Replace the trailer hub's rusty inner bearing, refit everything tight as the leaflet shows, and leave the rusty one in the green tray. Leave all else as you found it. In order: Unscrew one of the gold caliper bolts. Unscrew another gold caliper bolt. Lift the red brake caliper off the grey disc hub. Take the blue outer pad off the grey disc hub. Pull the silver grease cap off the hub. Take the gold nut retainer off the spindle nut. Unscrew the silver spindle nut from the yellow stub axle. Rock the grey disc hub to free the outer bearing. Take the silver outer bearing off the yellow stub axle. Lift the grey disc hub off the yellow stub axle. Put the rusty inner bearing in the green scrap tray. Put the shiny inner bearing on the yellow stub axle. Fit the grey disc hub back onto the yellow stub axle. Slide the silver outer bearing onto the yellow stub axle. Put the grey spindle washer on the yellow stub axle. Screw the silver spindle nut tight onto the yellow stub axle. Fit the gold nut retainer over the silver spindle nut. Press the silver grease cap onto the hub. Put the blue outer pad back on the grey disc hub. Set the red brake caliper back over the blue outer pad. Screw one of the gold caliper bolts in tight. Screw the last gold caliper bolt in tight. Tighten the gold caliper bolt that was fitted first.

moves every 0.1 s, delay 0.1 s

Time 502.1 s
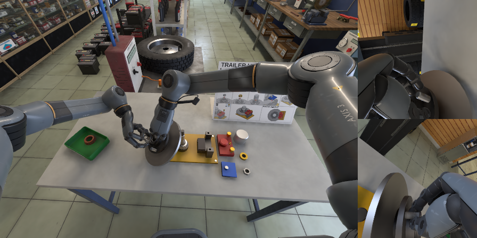C548 R484623337480596519469512406000t515539622i524555625m506544564r486542557e571546314 L468637339578562490515497599031t516477623i526429625m506430624r487460566e406565298 E498549

R499493498
hold
L500500498
L501502499499501501500
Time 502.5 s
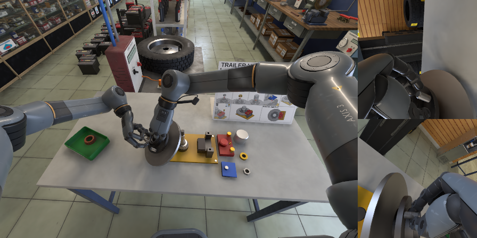C548 R484623337480596519469512406000t515539622i524555625m506544564r486542557e571546314 L468637339578562490515497599031t516477623i526429625m506430624r487460566e405565298 E498549

L501504499497502501500
L502504499497502501500
L502504498t501500501
L502503498500501501500t502500501
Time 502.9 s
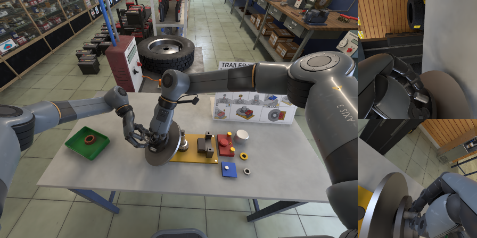C548 R484623337480596519469512406000t515539623i524555625m506544564r486542557e571546314 L468638339577563486518500598031t515477623i526429625m506430624r487460566e408566299 E498549

hold
Lt503500501
R502493498501501500500 Lt502495500i500505500m500504500
L503501498
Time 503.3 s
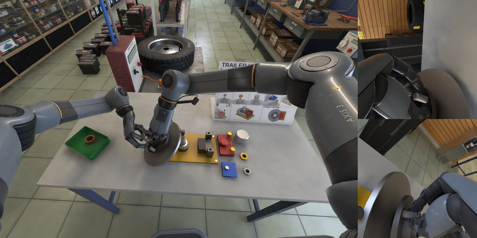C548 R484623337480596519469512406000t516539623i524555625m506544564r486542557e571546314 L468638340576563486518500598029t515476624i526430625m506430624r487460566e409566300 E498549

Lt501494500i500505500m500504500
Li499505500m500504500
Lt501495500i500505500m500505500
Lt502494500i499505500m500505500
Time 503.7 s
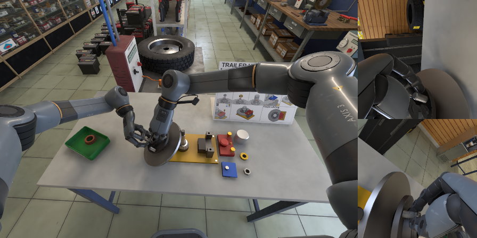C548 R484623337480596519469512406000t516539623i524555625m506544564r486542557e572546314 L468639340576563486518500598019t515472624i525437625m506434625r487460566e409566300 E498549

Lt502494500i499506500m500506500
Lt502494500i499506500m500506500
Lt501494500i499506500m500507499
Lt501494500i500501500m500508499
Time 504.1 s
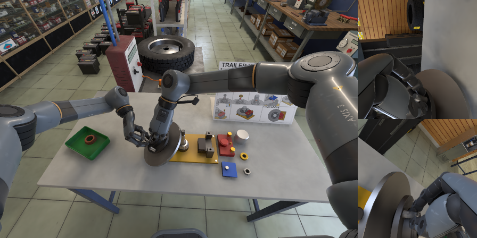C548 R484623337480596519469512406000t516539623i524555625m506544564r486542557e572546314 L468639339576563486518500598010t516466624i524443626m506437626r487460566e409566300 E498549

Lt501498499i500500499m500508498
R502493498 L504500498m500509498
Lm500510498
hold
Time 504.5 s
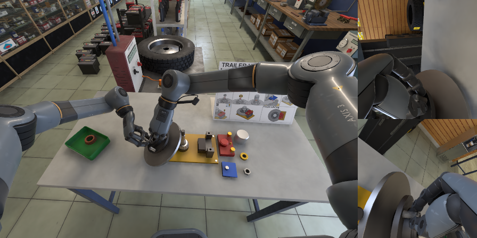C548 R484623337480596519469512406000t516539623i524555625m506544564r486542557e572546314 L467639339576563485519500598009t515467624i524443625m506441627r487460566e409567300 E498549

Lt502492498i500503499m500506496
Lt503482494i499508497m500511493r500499498
Lt505472489i499512495m500516491r500500497
Lt506471488i499512495m500518491r500500497
Lr500500497
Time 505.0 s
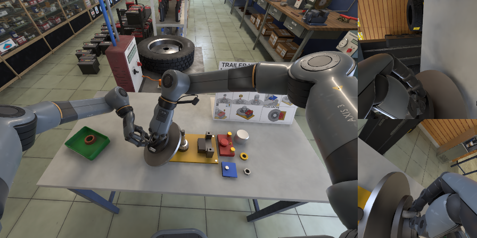C548 R484623337480596519469512406000t516539622i524555625m506544564r486542557e572546314 L467639339576564485518500598000t513462623i524445624m506446624r487460564e409567299 E498549

Lt507475489i499513495m500510495r500500497
Lr500500497
hold
Li499513494r500499497
Lt508469484i499516492m500512493
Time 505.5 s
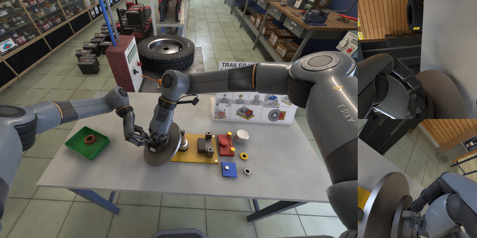C548 R484623337480596519469512406000t516540622i524555625m506544564r486542557e572546314 L467639339576564485518501598000t513462623i524445624m506446624r487459559e409567300 E498549

L505497497t509467483i499517492m500513493r500499498
Lt509466483i499518492m500514493r500499498
hold
Lr500499499
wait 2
R501495499
R501496499
R501497500 Lt510466482i498519491m500513493
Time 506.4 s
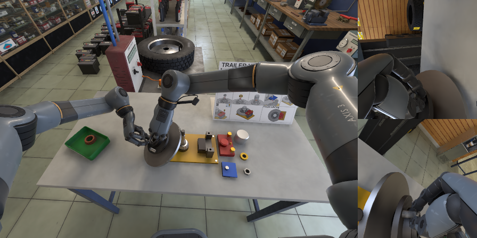C548 R484623337480596519469512406000t515540622i524555625m506544564r486542557e572546314 L467639339576564486518501598000t513462622i524445624m506447624r486457556e409567300 E498549

R500498500t503516493i498479490 L506498498
Rt501506498i499493497
Rt500499500i500501500
Rt500499500i500501500
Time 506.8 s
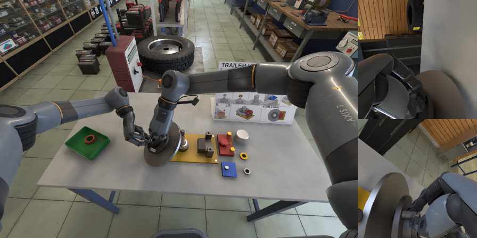C548 R484623337480596519469512406000t515540622i524557626m506544564r486542557e571546315 L467640339575564486518501598000t513461622i524445624m506447624r486457556e409567300 E498549

Rt500497500i500500499
Rt500496500i500500499
Rt500493500i500504499m500500502r500499502 L506497500
R504501500t501488501i501509499m500500506r500499505 L507497500
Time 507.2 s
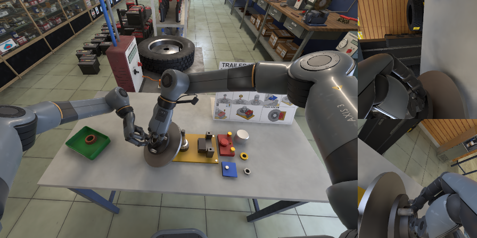C548 R483623337480596520469513406000t515537622i525561626m506544564r487542557e572546315 L467640339575564486518501598000t513461622i524445624m506446625r486457556e409567300 E498549

Ri501509498m500500506r500498506 Lt511468483i498521490m500513493
R503500499i500506499m500500506r500499506
Ri500501500m500500505r500499505
Rt501499500i500498501m500500504
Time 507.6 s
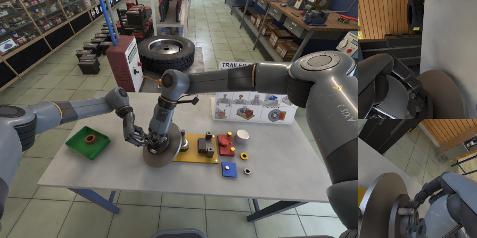C548 R484623337480596520469513406014t516526623i526570624m506544571r487540564e572546315 L467640339575565486518501598000t513460622i524445624m506446625r486457556e410567300 E498549

Rr500500502
hold
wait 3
L508496500
R504499499
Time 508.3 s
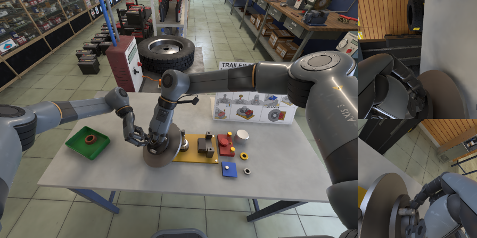C548 R484623337480596520469513406014t517525623i525568625m506544574r487540567e572546315 L467640339575565486518501598000t513460622i524445624m506446625r486457556e409567300 E498549

hold
Lt512468483i498521489
hold
hold
R508496500497492501500t500501500i500498499
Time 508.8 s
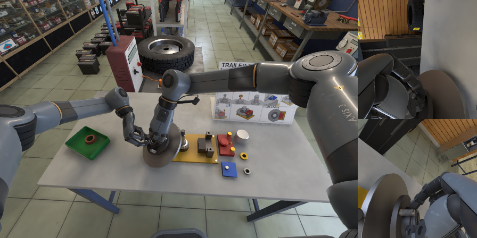C548 R484623337480596520469513406014t517525623i525568625m506544574r487540567e572546315 L467640339575565486518501598000t513460622i524445624m506446625r486457556e409567300 E498549

R514494501494485501500t500506499i499493498m500500499r500500499
R516495501494487501500t500501500i500498500m500500501r500501500 Lt513467483i498522489m500512494
R516497501497492501500t501506499i500494499m500500499r500500498
R516500501t500497501i500504501m500500501r500500501
